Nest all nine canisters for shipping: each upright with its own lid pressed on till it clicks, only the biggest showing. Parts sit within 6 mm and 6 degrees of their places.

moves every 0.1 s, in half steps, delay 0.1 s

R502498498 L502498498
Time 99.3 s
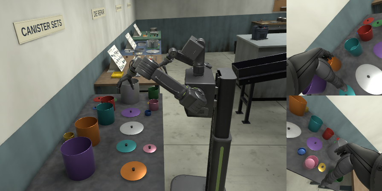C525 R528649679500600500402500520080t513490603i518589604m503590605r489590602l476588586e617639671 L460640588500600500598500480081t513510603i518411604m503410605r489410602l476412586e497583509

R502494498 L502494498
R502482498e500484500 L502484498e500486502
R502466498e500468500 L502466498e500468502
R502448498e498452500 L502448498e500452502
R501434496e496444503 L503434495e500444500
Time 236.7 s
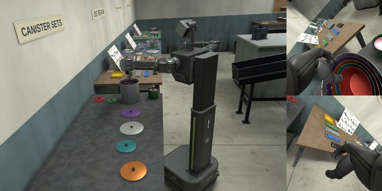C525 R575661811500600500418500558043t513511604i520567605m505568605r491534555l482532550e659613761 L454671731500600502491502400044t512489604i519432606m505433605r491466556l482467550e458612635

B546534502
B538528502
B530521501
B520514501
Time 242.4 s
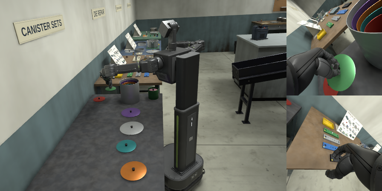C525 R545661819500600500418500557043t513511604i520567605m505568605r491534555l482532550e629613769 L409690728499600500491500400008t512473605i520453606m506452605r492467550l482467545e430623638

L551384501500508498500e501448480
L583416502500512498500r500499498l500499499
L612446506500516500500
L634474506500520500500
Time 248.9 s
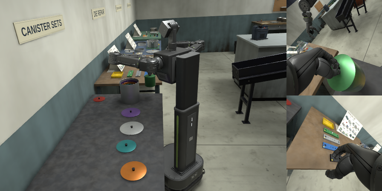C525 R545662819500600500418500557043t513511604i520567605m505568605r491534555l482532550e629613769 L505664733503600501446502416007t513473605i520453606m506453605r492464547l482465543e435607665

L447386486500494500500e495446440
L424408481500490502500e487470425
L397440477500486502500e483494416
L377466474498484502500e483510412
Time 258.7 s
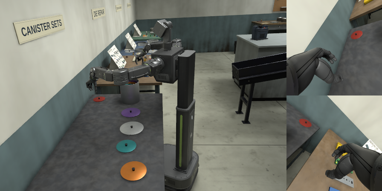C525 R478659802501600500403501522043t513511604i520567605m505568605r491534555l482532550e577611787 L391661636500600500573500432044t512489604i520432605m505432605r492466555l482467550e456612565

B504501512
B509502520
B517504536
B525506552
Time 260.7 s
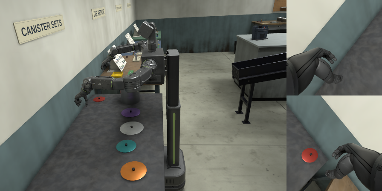C525 R398660762500600500402501481043t513511604i520567605m505568605r491534555l482532550e492611788 L385662574500600500595500467044t512489604i520432605m505432605r492466555l482467550e476612536

R497516492500498500500
R485536484500496500500
R474568472500490500500
R464590461500488500500
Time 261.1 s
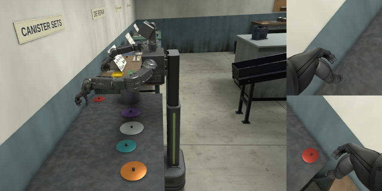C525 R397663760500600500402501479043t513511604i520567605m505568605r491534555l482532550e491611788 L386661575500600500595500467044t512489604i520432605m505432605r492466555l482467550e476612536

R459608456500486500500
R456616452500484502500
R454618450500484502500e416528464
R454620450500484502500e413534456
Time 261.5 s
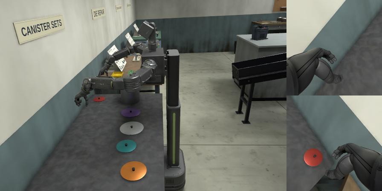C525 R390680753501600500404501471043t513511604i520567605m505568605r491534555l482532550e481613785 L386661575500600500595500467044t512489604i520432605m505432605r492466555l482467550e476612536

R454620450500484502500e416542452
R454620450500484502500e419554445
R456618452500484502500e420566439
R456612452498486502500
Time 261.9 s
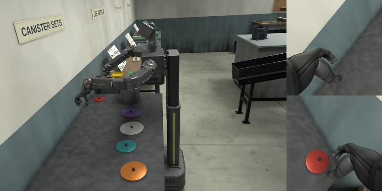C525 R382699746501600500407501463043t513511604i520567605m505568605r491534555l482532550e467619777 L386661575500600500595500468044t512489604i520432605m505432605r492466555l482467550e476612536

R464598459500488502500
R471576468501490504500
R483548480
hold
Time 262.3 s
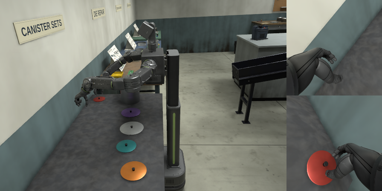C525 R376715739501600500410501456043t513511604i520567605m505568605r491534555l482532550e458630768 L386661574500600500595500468044t512489604i520432605m505432605r492466555l482467550e476612536

hold
hold
hold
R500510500t500503500i500497500m500498500
R498522500t500505500i500495500m500495500
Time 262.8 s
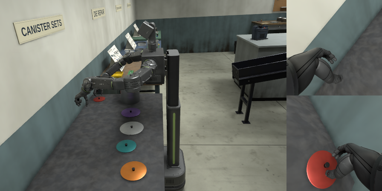C525 R375716738500600500410500456043t513511604i520567605m505568605r491534555l482532550e457633766 L386661574500600500595500467044t512489604i520432605m505432605r492466555l482467550e476612536

R498532500
R500534500t499504500i500496500m500495500
R502530502t499504500i500496500m500496500
R504522499500500500500i500496500m500496500
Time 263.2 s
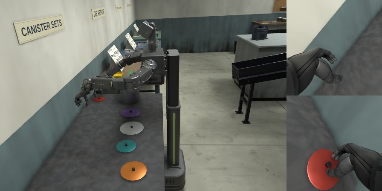C525 R374721738500600500410500456034t513516604i520562605m505563605r491534555l482532550e456637764 L386661574500600500595500467044t512489604i520432605m505432605r492466555l482467550e476612536

R502514500t500503500i500496500m500496500
R502508500t500504500i500496500m500496500
Ri500496500m500496500
R502502502t500504500i500496500m500496500
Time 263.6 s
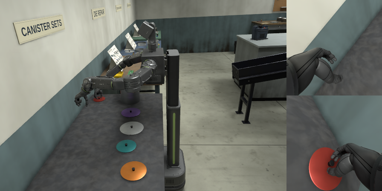C525 R374724738500600500410500456025t512520604i520558605m505558605r491534555l482532550e456640763 L386661574500600500595500467044t512489604i520432605m505432605r492466555l482467550e476612536

R502502500t500504500i500496500m500496500
Rt500504500i500496500m500496500
Rt500504500i500496500m500496500
Rt500504500i500496500m500496500
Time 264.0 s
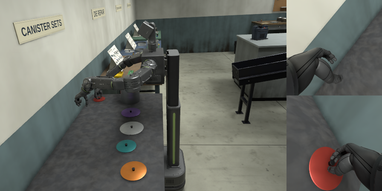C525 R374725738500600500410500456017t512523604i520553605m505553605r491534555l482532550e456640762 L386661574500600500595500467044t512489604i520432605m505432605r492466555l482467550e476612536

R502498500t500505500i500496500m500495500
R502494500t500506500i500501500m500495500
R502486502t500506500i500501500m500495500
R504474499t501504499i499498499m500499499
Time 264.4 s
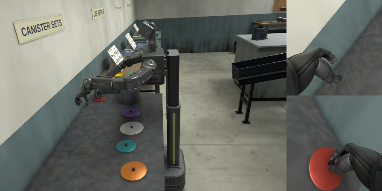C525 R374724738500600500410500456010t512526605i520550605m505548605r491534555l482532550e456640762 L386661574500600500595500467044t512489604i520432605m505432605r492466555l482467550e476612536

R511452490t501507497i499493498m500498498r500500499l500501499e499454518
R521430475t501508497i499492498m500497497r500500498l500500498
R531404461t500509497m500496498
R539388452t501510497r500500498l501500498
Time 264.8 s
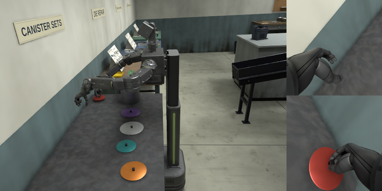C525 R375719737500600500410500456008t513527604i520550605m505547605r491534554l482533549e456634765 L386661575500600500595500467044t512489604i520432605m505432605r492466555l482467550e476612536

R545378447t501511497r500500498l501501498
R546376445m500496498r500500498
R546374443t501512496i498493498r500500498l500500498e528432526 Le498500500
R544374443r500500498l500500498e525436521
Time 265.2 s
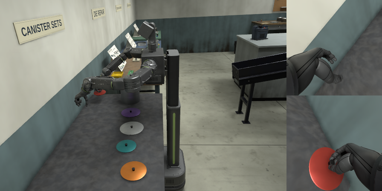C525 R381700729499600501410500456007t512528604i521549605m505547605r492534552l483533546e459620771 L386661574500600500595500467044t512489604i520432605m505432605r492466555l482467550e476612536

R542374443m499495498r500500498e523442517
R543380447e520446511
R538394454t502511497i498492497r500501498l500501499
R531418465
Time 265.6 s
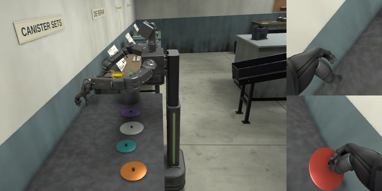C525 R388681720499600501410500456007t512528604i520550606m505547605r492534549l482533545e464610775 L386661574500600500595500467044t512489604i520432605m505432605r492466555l482467550e476612536

R519448477
R510472488
Rm500497498r500501499l500501499
R502496500
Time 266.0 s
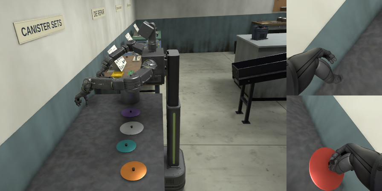C525 R391670716500600501410500456007t512528604i520549605m505546605r492535548l482534544e465606776 L386661574500600500595500467044t512489604i520432605m505432605r492466555l482467550e476612536

hold
hold
B497501497
B487504490
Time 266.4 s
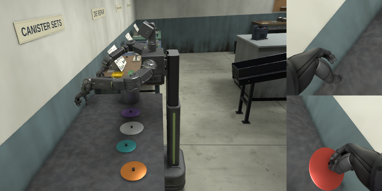C525 R391670716500600500410500456007t512528604i520550606m505546604r492536547l482535543e465605776 L386661574500600500595500467044t512489604i520432605m505432605r492466555l482467550e476612536

B474509479
B460515468
B450519459
B443522453
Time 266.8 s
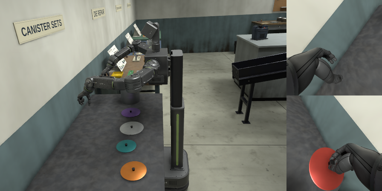C525 R406670720500600500408500462007t512528604i520550606m505546604r492536547l482535543e481605775 L391661579500600500592500461044t512489604i520432605m505432605r492466555l482467550e479612534

B440523451
Rt501511496m500497499 B441523452
B447520456
B455517463
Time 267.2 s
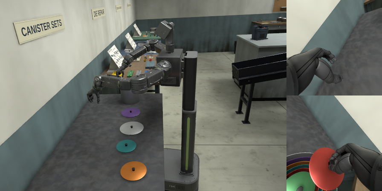C525 R440670723500600500403500475007t512528604i520550606m505547604r492536547l482535543e519606768 L406661586500600500586500449044t512489604i520432605m505432605r492466555l482467550e485612530

B467512472
B480507483
hold
hold
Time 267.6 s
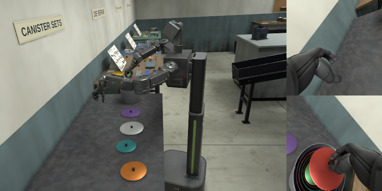C525 R456669723500600501402500482007t512528604i520550605m505547605r492536547l482535543e542606761 L413661589500600500582500443044t512489604i520432605m505432605r492466555l482467550e488612528

hold
hold
hold
hold
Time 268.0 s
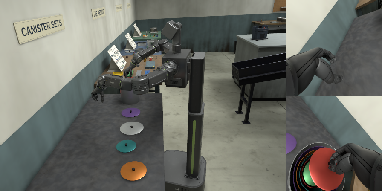C525 R455670724500600500402500482007t512528604i520550605m505547605r492536547l482535543e542606761 L411662590500600500582500443044t512489604i520432605m505432605r492466555l482467550e488612528

hold
hold
hold
hold
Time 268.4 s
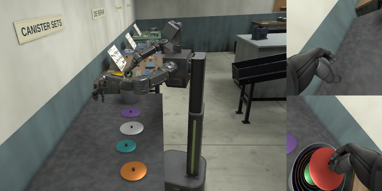C525 R455670724500600500402500482007t512528604i520550605m505547605r492536547l482535543e543606761 L412661589500600500582500443044t512489604i520432605m505432605r492466555l482467550e488612528

hold
hold
R500498502
hold
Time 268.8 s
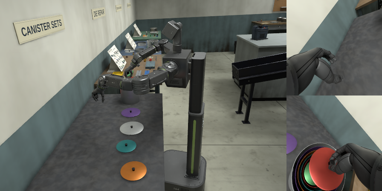C525 R455670724500600500402500482007t512528604i520550605m505547605r492536547l482535543e543606761 L412661589500600500582500443044t512489604i520432605m505432605r492466555l482467550e488612528

hold
R502498500
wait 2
R502512500496500501500
R502524502494500501500t500511497i499491497
